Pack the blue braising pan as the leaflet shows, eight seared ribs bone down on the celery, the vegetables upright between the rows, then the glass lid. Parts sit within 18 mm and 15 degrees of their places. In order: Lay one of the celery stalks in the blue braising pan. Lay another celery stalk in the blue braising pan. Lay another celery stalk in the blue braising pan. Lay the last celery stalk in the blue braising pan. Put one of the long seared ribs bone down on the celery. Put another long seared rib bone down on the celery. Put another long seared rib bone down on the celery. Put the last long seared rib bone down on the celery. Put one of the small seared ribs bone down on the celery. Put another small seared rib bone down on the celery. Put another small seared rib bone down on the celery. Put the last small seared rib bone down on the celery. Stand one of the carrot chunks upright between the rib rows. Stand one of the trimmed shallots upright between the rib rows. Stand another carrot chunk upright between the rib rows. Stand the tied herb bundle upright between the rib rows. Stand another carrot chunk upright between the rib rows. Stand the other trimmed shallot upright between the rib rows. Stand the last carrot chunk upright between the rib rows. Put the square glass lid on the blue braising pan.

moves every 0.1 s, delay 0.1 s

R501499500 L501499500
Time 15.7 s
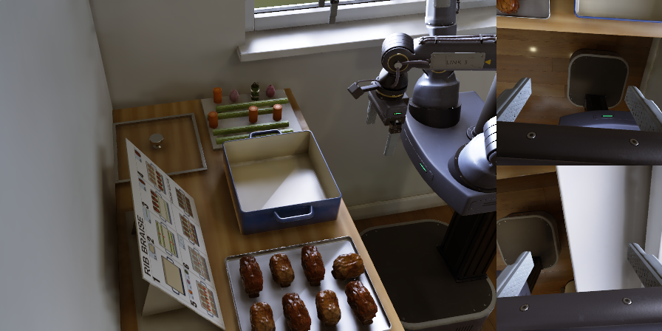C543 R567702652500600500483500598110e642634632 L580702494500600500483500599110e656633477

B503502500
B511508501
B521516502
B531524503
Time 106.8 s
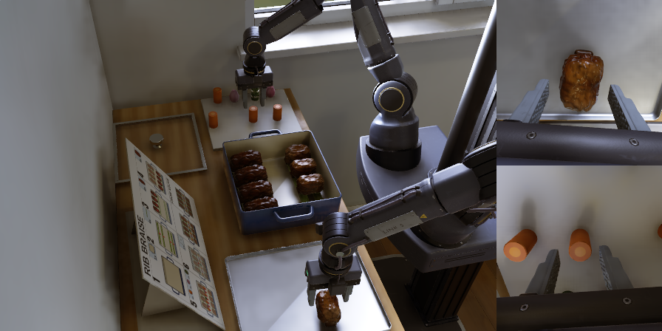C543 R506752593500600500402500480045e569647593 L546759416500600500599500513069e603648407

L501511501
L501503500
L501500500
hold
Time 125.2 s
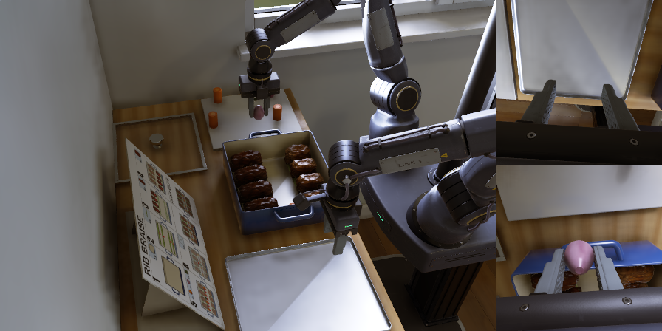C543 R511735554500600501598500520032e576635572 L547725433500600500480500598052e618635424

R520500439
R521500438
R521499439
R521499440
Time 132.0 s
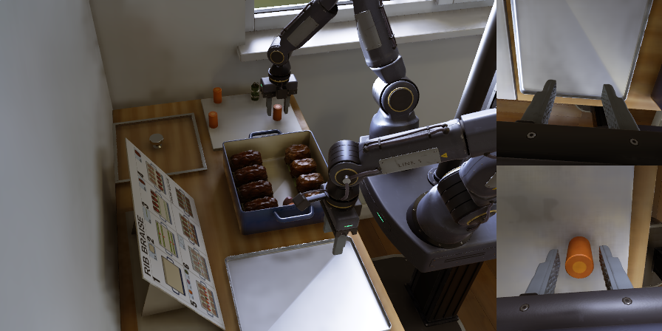C543 R526761596500600500598500520045e571640581 L547725433500600500480500598052e618635424

hold
R501499500
R501497500
R501490500
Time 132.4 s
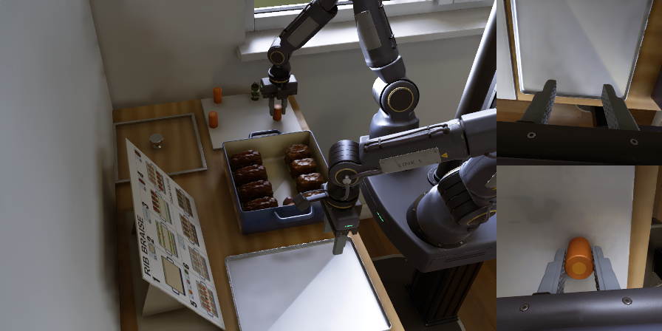C543 R526761596500600500598500520028e571640581 L547725433500600500480500598052e618635424

R501480500
R501464500
R501451498
R501444490
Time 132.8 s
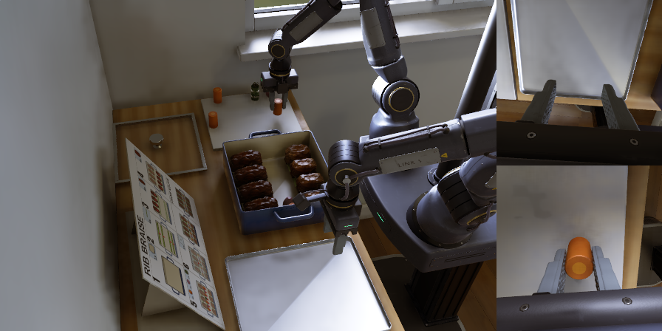C543 R526750596499600500598501520028e582636581 L547725433500600500480500598052e618635424

R502448478
R502467459
R502487443
R502498436
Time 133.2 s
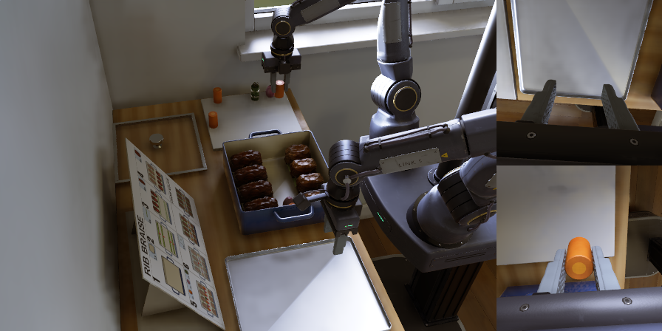C543 R526733583499600500598501520028e593633581 L547725433500600500480500598052e618635424

R502499434
R502499435
R503499436
R503500436
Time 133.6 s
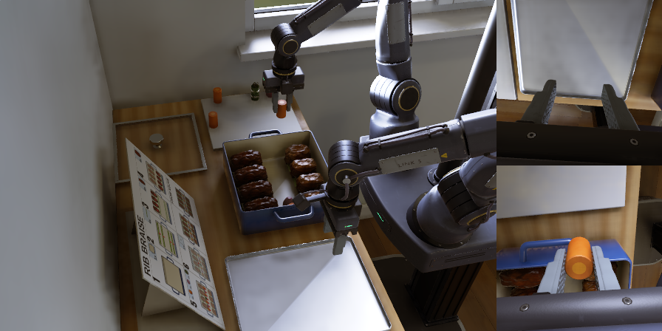C543 R526732555500600501598500520028e588633577 L547725433500600500480500598052e618635424

R502500435
R502500435
R502500436499499500500
R502504441
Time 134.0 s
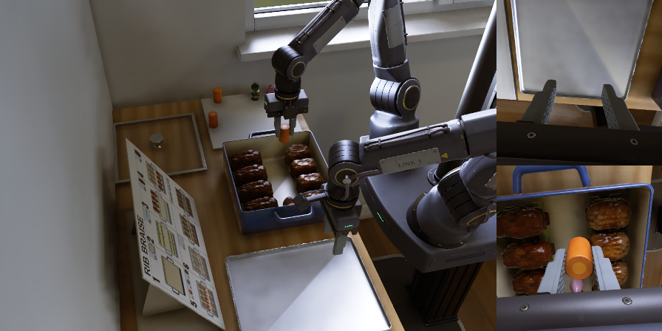C543 R527733528500600501598500520028e579633566 L547725433500600500480500598052e618635424

R502508447499500500500
R502509460
R502507475
R501503489
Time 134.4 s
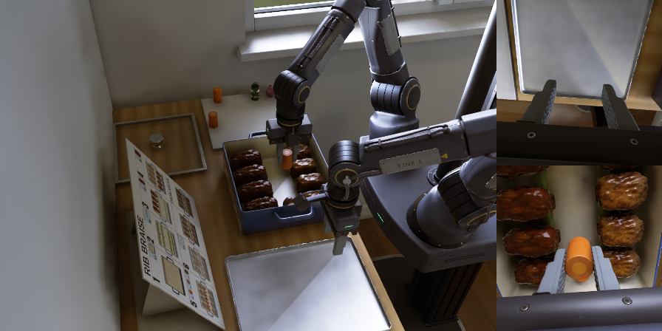C543 R527736507500600500598500520028e572635555 L547725432500600500480500598052e619635424

R500500497
hold
R501500501
R501501501
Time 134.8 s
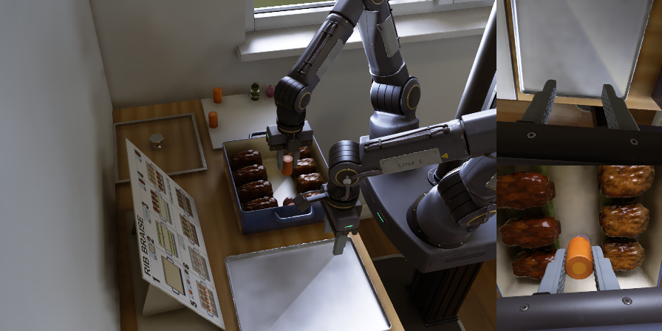C543 R527737505500600500598500520028e572635554 L547725433500600500480500598052e619635424

R501508501
R501518501
R501530501e484508491
R501539501
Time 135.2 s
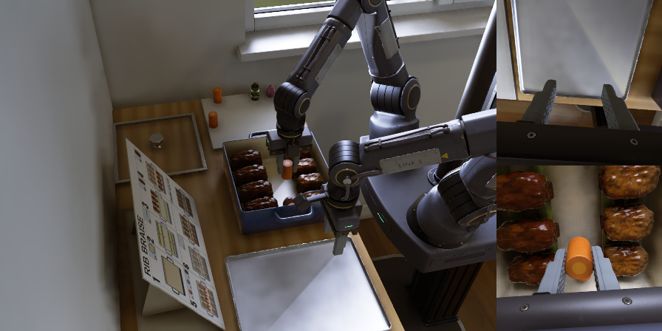C543 R527744505500600500598500520028e568637551 L547725433500600500480500598052e618635424

R501542501
R501538501
R501529500
R501519500500500500510
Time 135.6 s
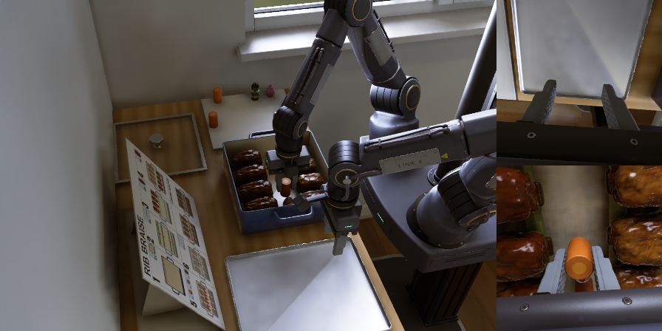C543 R527760505500600500598500520028e560642544 L547725433500600500480500598052e619635424

R501509501500500500506
hold
hold
hold
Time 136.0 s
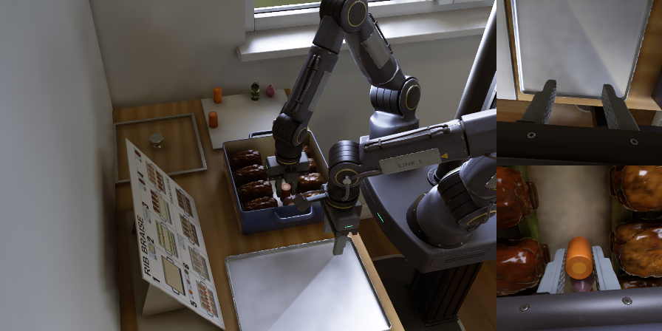C543 R527763506500600500598500520038e559643543 L547725433500600500480500598052e619635424

hold
hold
hold
hold
hold
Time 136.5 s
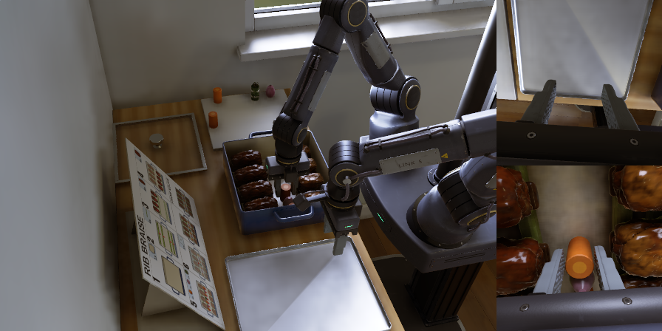C543 R527763506500600500598500520034e559643543 L547725433500600500480500598052e619635424

R501498501
R501491501
R501480500
R501463500
R500451503
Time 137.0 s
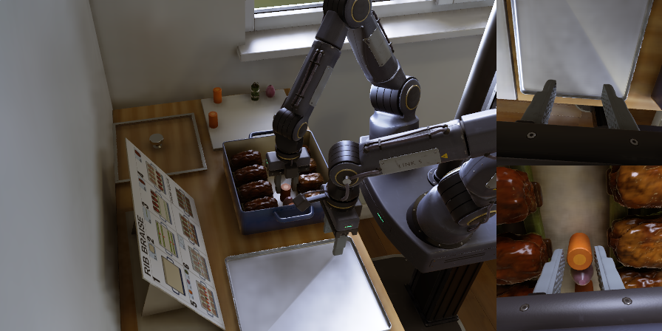C543 R527754506500600500598500520034e563640547 L547725433500600500480500598052e619635424

R498448514501500501500
R496452529502500501510
R494472546503500500500
R490491559503500500500
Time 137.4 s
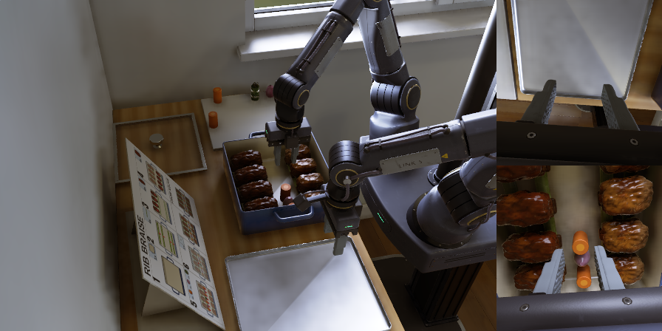C543 R525736516499600502598501520034e574634560 L547725433500600500480500598052e619635424

R489500567503500500500
R490500567503500500500
R490499567503500501500
R490499567504500501500
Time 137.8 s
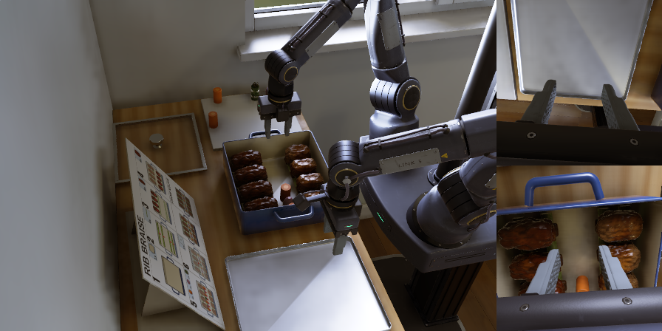C543 R521736545499600506598500520044e580634571 L547725433500600500480500598052e618635424

R490500566504500501500
R489500565503500501500
R489499564503500501500
R490499565503500500500
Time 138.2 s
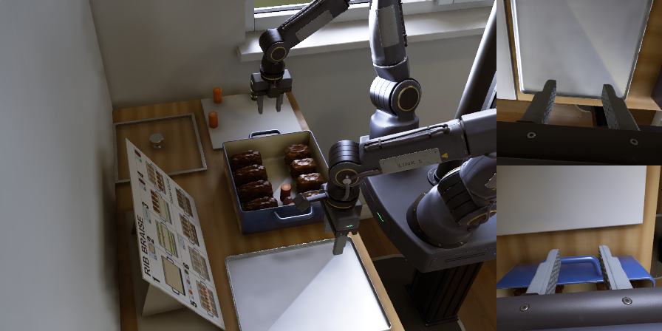C543 R516736573498599510598500520044e582634576 L547725433500600500480500598052e618635424

R490499564503500501500
R490500564503500501500
R490502566503500501500
R490507564503500501500
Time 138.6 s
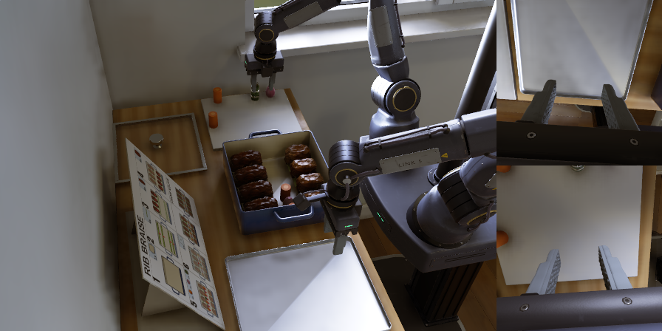C543 R511736601497599514598500521044e578636579 L547725433500600500480500598052e618635424

R491518554503500501500
R493527543
R496526531
R498518518501500501500
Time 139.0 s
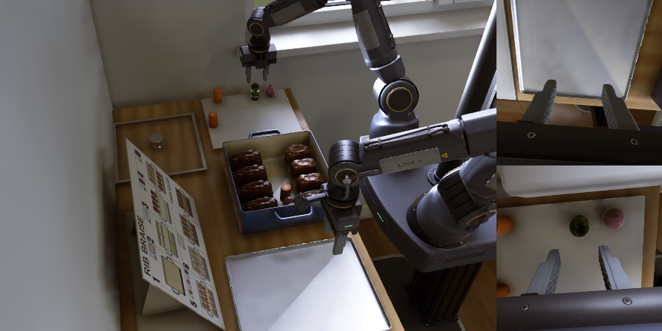C543 R508746621497599516598500521044e568642583 L547725433500600500480500598052e618635424

R499510507
R500503501
hold
hold
R501505500
